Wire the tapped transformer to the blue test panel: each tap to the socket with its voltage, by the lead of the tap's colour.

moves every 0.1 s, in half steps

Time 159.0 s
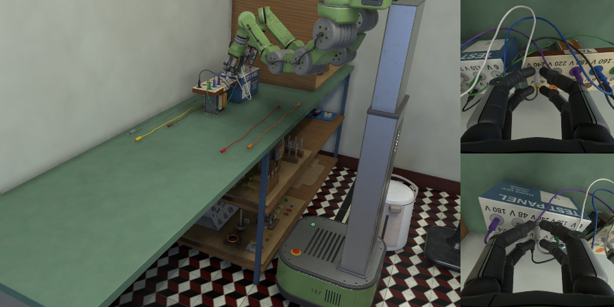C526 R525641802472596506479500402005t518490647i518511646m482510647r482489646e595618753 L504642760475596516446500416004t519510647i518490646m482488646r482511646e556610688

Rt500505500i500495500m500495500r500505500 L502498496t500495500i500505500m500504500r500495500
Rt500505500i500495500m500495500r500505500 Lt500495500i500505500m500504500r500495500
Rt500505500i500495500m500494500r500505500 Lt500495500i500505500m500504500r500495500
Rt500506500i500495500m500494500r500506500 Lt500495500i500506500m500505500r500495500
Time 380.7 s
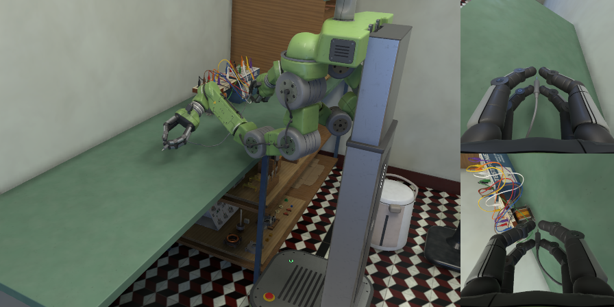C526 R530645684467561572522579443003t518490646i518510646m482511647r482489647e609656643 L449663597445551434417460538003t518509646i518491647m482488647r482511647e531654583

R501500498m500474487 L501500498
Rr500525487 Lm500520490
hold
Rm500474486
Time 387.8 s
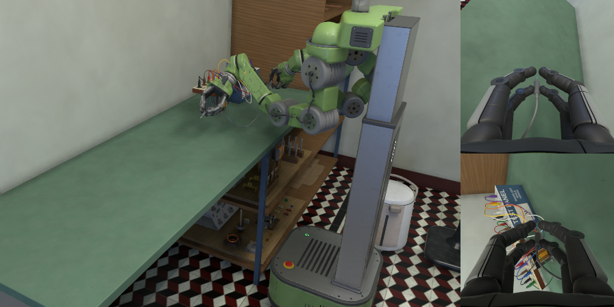C526 R556645733467561572522579443003t518490646i518510646m482510647r482489647e635656693 L480652654447561441416454529003t518509646i518491647m482489647r482511647e556646636

Rm500466479 L521462542533504510500
R498496504499500502500 L517476540534508513500
R487486534490506507500 L515484540533512515500m500532481
R477472566484510512500 L514484541534512517500
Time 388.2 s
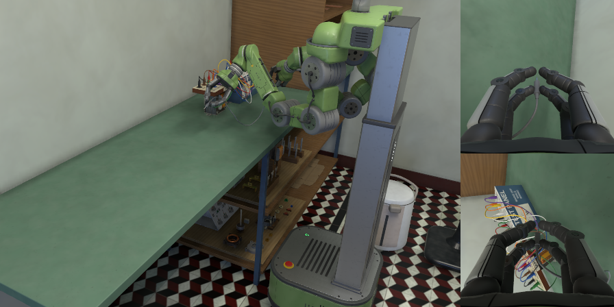C526 R554644738468563570518577439003t518490646i518510646m482510647r482489647e632657692 L483647664438568461422441522003t518509646i518491647m482489647r482511647e558647637

R473464586480512515500 L513486541534510517500
R471464590479512517500 L513488541535510515500
R471462590479514517500 L514486541535512515500
R472460588479514517500 L517484545533510515500
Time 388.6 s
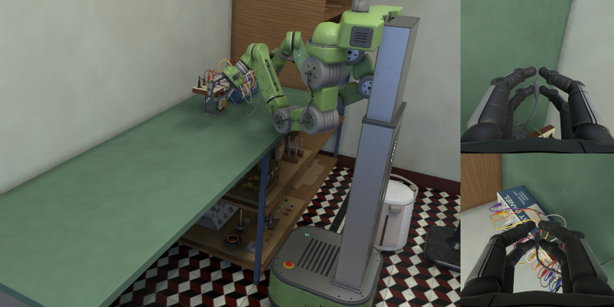C526 R547637756466570563503568427003t518490646i518510646m482510647r482489647e616653696 L485644674428567483431428511003t518509646i518491647m482489647r482511647e560654636

R473460586479512517500 L521482555530504507500
R473464586479512517500r500535478 L525476568528498497500r500469482
R475468585478516514500m500466478 L532470582524492486500m500533480
R481472583477518512500 L538466591521488477500
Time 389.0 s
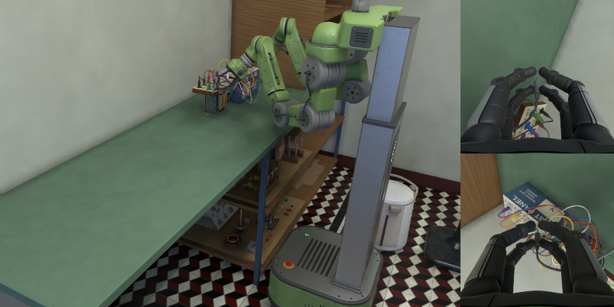C526 R542630774465576555489555417003t518490646i518510646m482510647r482489647e602645709 L491639689431572493428431495003t518509646i518491647m482489647r482511647e560650643

R487476579475518507500 L542462597521486472500
R490478577474520504500 L543462596521486472500
R492478573474520504500 L542462593521484472500
R493480571474522504500 L542462593521484472500
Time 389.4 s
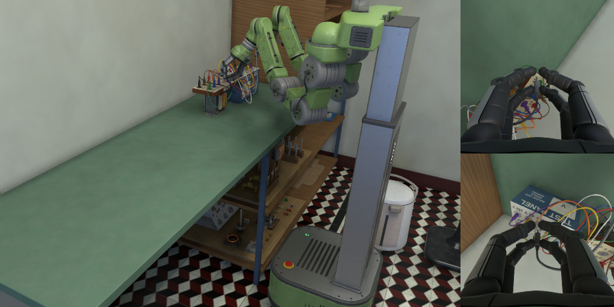C526 R540627790470585544476538411003t518490646i518510646m482510647r482489647e595633724 L500632710447585497418448478003t518509646i518491647m482489647r482511647e558630655

R494480574474522504500 L542462593521486472500r500468482
R494480574474522504500 L543462596521486472500
R492480573474520504500 L543462596522486470500m500534479
R490480572474520504500 L541462595522486470500r500468481
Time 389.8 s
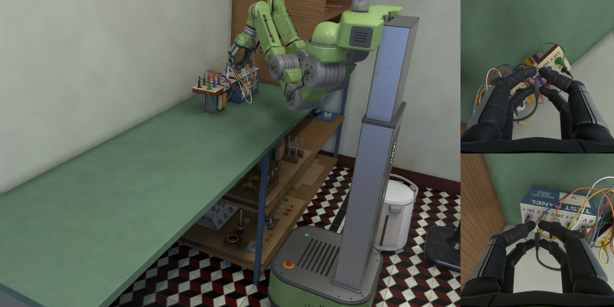C526 R538624806474592531461520410003t518490646i518510646m482510647r482489647e590619739 L509625731466594505412470462003t518509646i518491647m482489647r482511647e556610666

R487482569474520504500 L538464591521486472500
R482486560477520503500 L531470584520486474500
R469496541481516503500e479444543 L505486563520488478500
R452510520486512502500 L476504540521490483500
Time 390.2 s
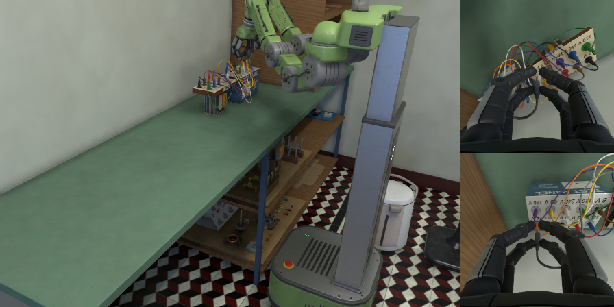C526 R533622818476595519450504413003t518490646i518510646m482510647r482489647e586605751 L514621748481597514413490451003t518509646i518491647m482489647r482511647e551601678

R437524498492508503500 L445526511520492489500
R432534485496506505500 L427544492518492495500
R442542483497504503500 L430556484512494497500r500467481
R458544486 L451554487509496500500
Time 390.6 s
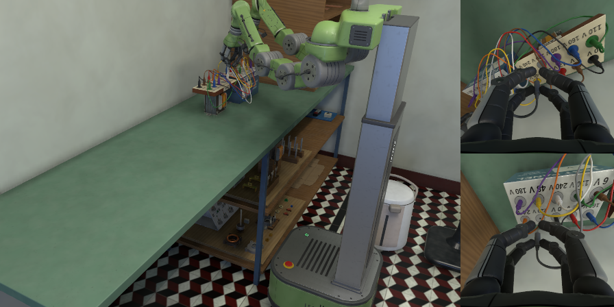C526 R521629816476596516447500415003t518490646i518510646m482510647r482489647e579605753 L502629748484596522415499447003t518509646i518491647m482489647r482511647e542610677

R481530494 L475536491506498501500
Lm500535478
R504498495 Lr500467480
hold
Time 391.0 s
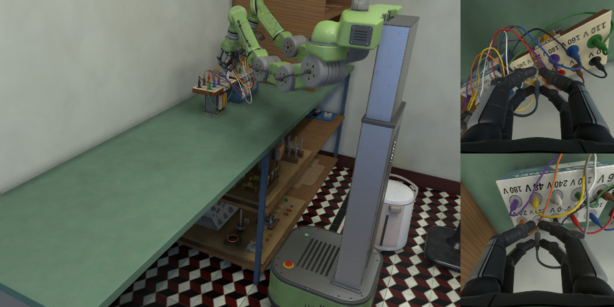C526 R519633816476596515447500415003t518490646i518510646m482510647r482489647e578608752 L499633748484596525416500446003t518509646i518491647m482489647r482511647e541615675

Rr500535477
hold
R498496495
R499494493 L499498493
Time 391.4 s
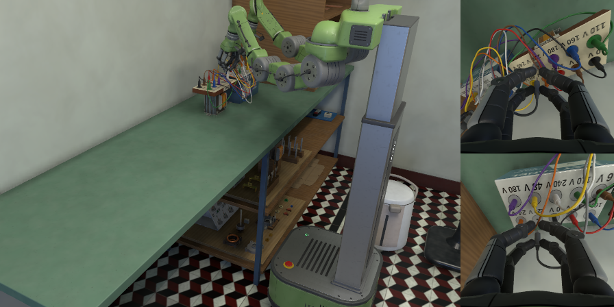C526 R518633816476596516447500415003t518490646i518510646m482510647r482490647e578608752 L498633748484596525416500446003t518509646i518491647m482489647r482511647e541615675

Rr500535478 Lr500466480
hold
hold
R501514498 L502516496
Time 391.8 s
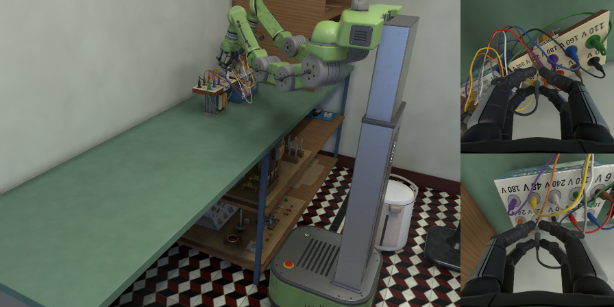C526 R518633815475596516447500415003t518490646i518510646m482510647r482490647e577608752 L498633747484596525416500446003t518509646i518491647m482489647r482510647e540615675

R501530498502500501500 L500534496499500502500
R501540498504500502500 L500544496
R502538496 L499540497500500504500r500466479
R502528496 L502528496m500535477
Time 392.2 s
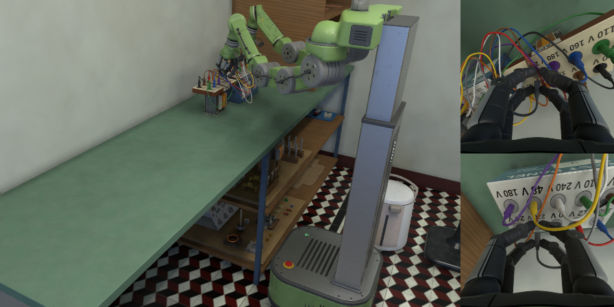C526 R518641816475595517447501415003t518490646i518510646m482510647r482490647e578614751 L497642748482595524416498446003t518509646i518491647m482489647r482510647e541621674

R502516496 L502518496
R502508496 L502508496
R502506496 L502508496
R499504497 L501504498
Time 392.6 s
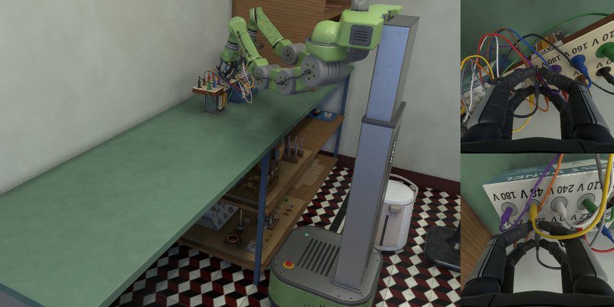C526 R518643816475595517447501415003t518490646i518510646m482510647r482490647e578616751 L497645748482595524416498446003t518509646i518491647m482490647r482511647e542623674

R498504499 L500504500
R498504499 L500504500
R501504498 L501504498
R502504496 L502504496
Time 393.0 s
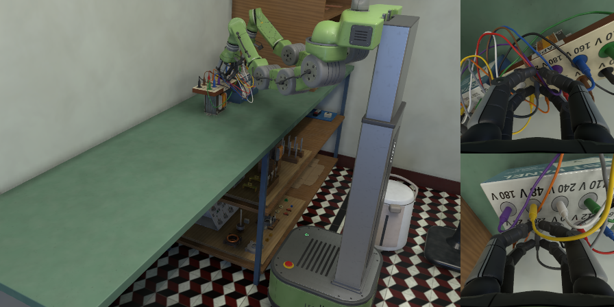C526 R517644816475595517447501415003t518490646i518510646m482510647r482490647e578617751 L497646748482595524416498446003t518510646i518491647m482490646r482511647e542623674

L501504494
R502504496 L501504494
hold
Lm500534478
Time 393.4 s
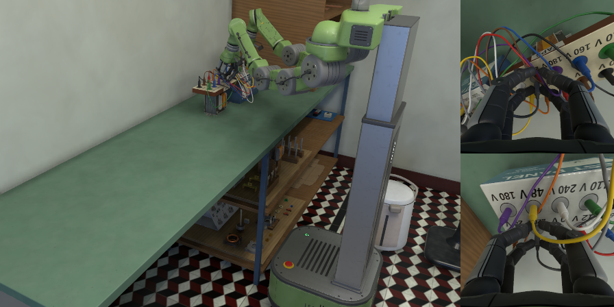C526 R518645816475595517447501415003t518490646i518510646m482510647r482490646e578617751 L497646748482595525416498446003t518510646i518491647m482490646r482511647e542624673

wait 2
R502506496 L502506496
R503512497 L503512497
R503514497t500500501 L503516499
R502516496 L503518499i500499500m500534479
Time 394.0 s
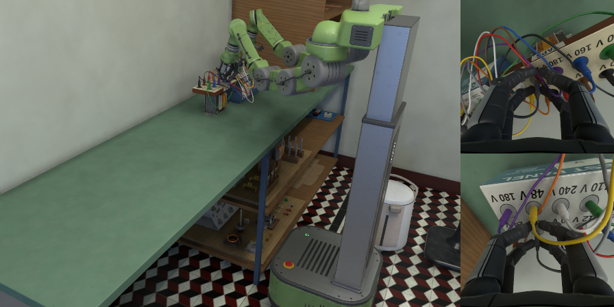C526 R518645816474595518447502415003t518490646i518510646m482510646r482490646e578618751 L498647748481595525416498446003t518510646i518491647m482490646r482511647e542625673

R501516498
Rt500503500i500498501m500480491r500520491 Lt500498500i500502500m500519491r500480491
R501508498t500506499i500496500m500494498r500506498 L501508498t500495500i500504500m500505498r500494498
R501506498t500506499m500498499r500502499 L502506496m500501500r500498499
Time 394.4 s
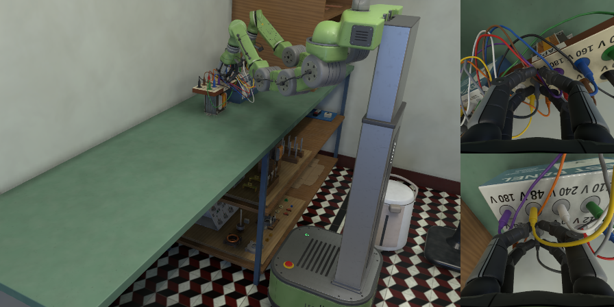C526 R518646816474595518447502415000t518493647i518509647m482511647r482489647e578619751 L498647748481595525416498446001t518508647i518492647m482489646r482511647e542625673

R499504497t500506500i500494500m500498500r500501500 L502504496t500495500i500505500m500501500r500498500
Rt500495500i500502500 Lt500504500i500496500m500501500r500499500
Rt500488499i500508499m500503499r500497500 L501502498t500510499i500490499m500497499r500503499
Rt500486498i500507499r500496499 Lt500512499i500489499m500496499r500504499
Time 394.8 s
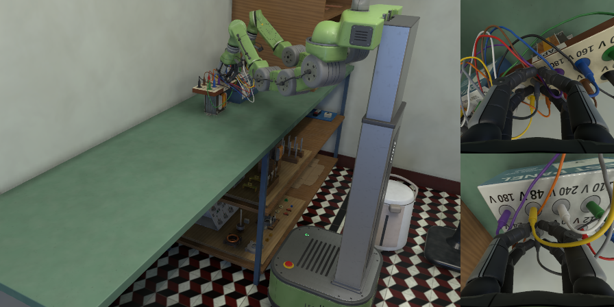C526 R518646816475595517447501415002t518491647i518509647m482513647r482488647e578618751 L498648748482595524416498446002t518510647i518492646m482487647r482513647e542625673

R503500497t500488498i500507499m500504498r500496499 Lt500510499i500488500m500496499
Ri500504500m500502500 Lt500502500m500498500r500503500
Rt500495500i500503500r500497500
Rt500497501m500501501 Lt500497501r500502500
